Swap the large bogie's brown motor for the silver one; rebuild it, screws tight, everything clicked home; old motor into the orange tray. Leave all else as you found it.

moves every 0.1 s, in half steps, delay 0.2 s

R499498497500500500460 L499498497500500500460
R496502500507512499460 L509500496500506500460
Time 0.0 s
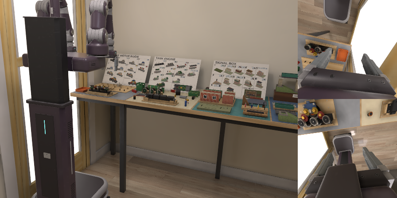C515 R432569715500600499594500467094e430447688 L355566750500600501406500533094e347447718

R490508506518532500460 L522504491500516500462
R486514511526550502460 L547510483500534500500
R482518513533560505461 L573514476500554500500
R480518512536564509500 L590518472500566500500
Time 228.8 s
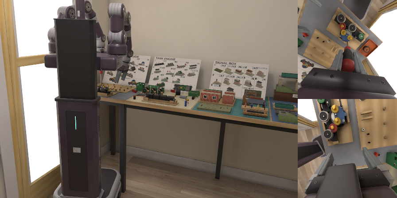C515 R445598758472595511538500593094e456481719 L408576777500600500400500503030e386464740

L499506497501616498500
L499506497501616498500
L499506497501614498500
L499504497501614498500
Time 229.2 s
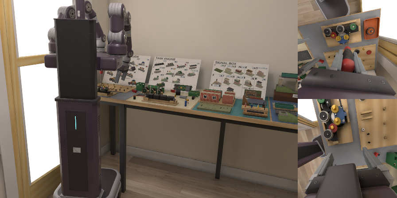C515 R445598758472595511538500593094e456481719 L409576777500600500435500576030e386465740

L499504497501616498500
L499504497501616498500
L499504497503614499500
L498504499503608499500
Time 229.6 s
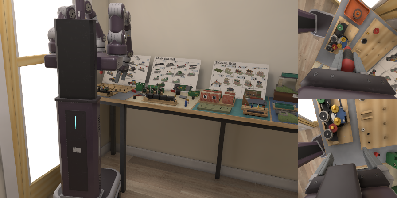C515 R445598758472595511538500593094e456481719 L409576776500600499513501599030e386465740

L498504499503570499500
hold
hold
L499504502503502499500
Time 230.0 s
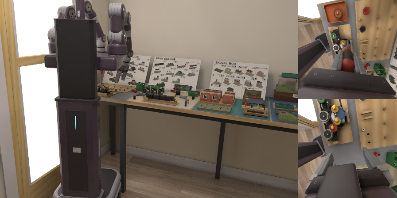C515 R445597758472595511538500593094e456481719 L409576776500600499567501574030e386465739

hold
hold
L498504499503542499500
L498504499502584496500
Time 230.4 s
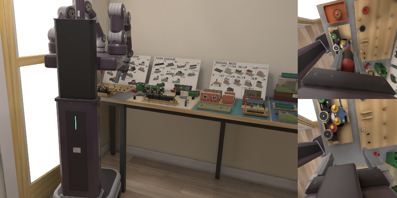C515 R445598758472595511538500593094e456481719 L409576776500600499568501573030e386465739

L498504499502602496500
L498504499502604496500
L498504499502604496500
L498504499501596498500
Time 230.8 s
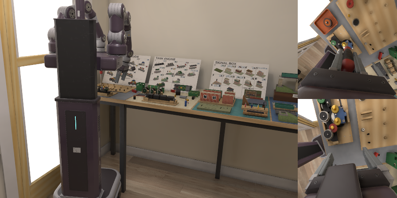C515 R445597758472595511538500593094e456481719 L409576776500600499597500525030e386465739

L500504500501562498500
L500504500501526498500
hold
hold
